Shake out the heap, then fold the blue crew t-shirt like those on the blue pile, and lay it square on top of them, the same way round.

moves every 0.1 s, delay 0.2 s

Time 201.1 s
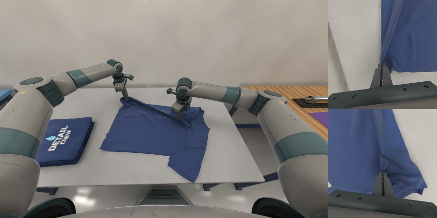C549 R526647358506600507567490574003e602580328 L429644406500599513500513401003e383564323 E500548

R500500492510497491500 L499488473515500499500e464498472
R500501492510497491500 L499495471516500499500e467501472
R500502492509497492500e485496507 L499502471515500500500
R499503492509498492500e486494508 L500506470515500500500
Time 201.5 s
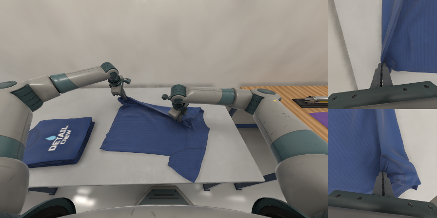C549 R526647356516597520562474574003e598580331 L428639399500595531500531405003e370563314 E500548

R500504493508498493500e485492508 L500509471515500500500
R500504493508498493500e484491508 L500511472515500500500
R500505493508498493500e483491508 L501513474514500500500
R500505493508497493500e482492508 L501517475512500500500
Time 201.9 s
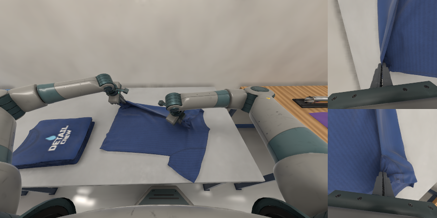C549 R526648354524593529558462572003e593577333 L428641390500588547500547412003e362567305 E500548

R500506494508497494500e481493507 L502520478511500499500
R500506495508497494500e482493507 L501522480510500500500
R501506495507498495500e483493506 L502519484509500500500
R501504496505499496500e486493505 L501515488507500500500
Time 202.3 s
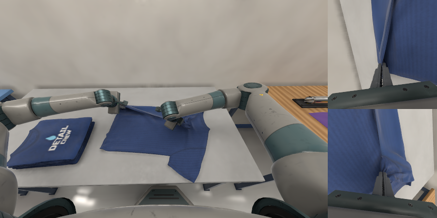C548 R526650352529588538552452570003e588575336 L428646383500581558501558419003e358573299 E500548

Re491492504 L501508493
hold
hold
hold
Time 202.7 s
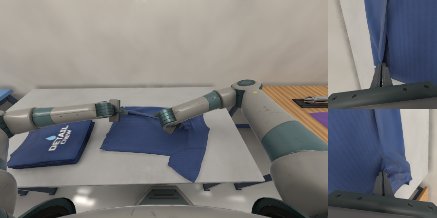C548 R526652351532584544549446568003e584573337 L428652379500577564501564423003e357577296 E500548

hold
L501499499
R501499499501500500532
R501497499
R501495499e498491502
